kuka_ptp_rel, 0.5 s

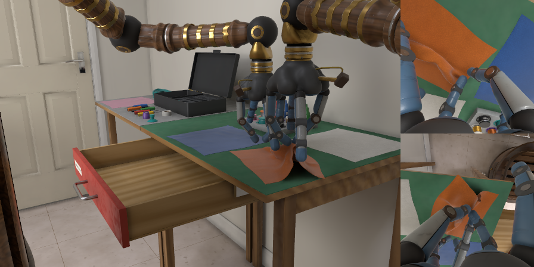R joints 38 60 -92 113 61 -100 -61, 570 -66 904, 0 0 -100, -69 73 0, 0, tips 0 -2 178, 121 0 175, 0 17 177, -121 0 174. L joints 39 63 -95 102 63 -91 32, 633 102 864, 0 0 -100, -84 54 0, 7, tips 0 13 179, 143 0 160, 0 -13 179, -146 0 158. Torso joints 385. Base. Camera -70 -560 1134, 58 78 -26, 80 -60 -3

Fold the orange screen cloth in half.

L: PTP_REL {A1 -0.59, A2 -0.24, A3 0.09, A4 -1.43, A5 -0.24, A6 0.52, A7 -0.73}
L: GRIP(7.4)
